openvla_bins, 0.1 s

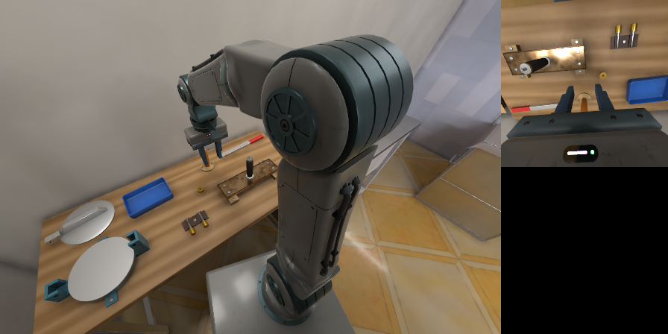R -125 -32 591, 0 68 74, -82 42 -39, 40. Camera 580, 0 -67 -74

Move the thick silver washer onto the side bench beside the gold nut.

144 123 128 128 128 128 93
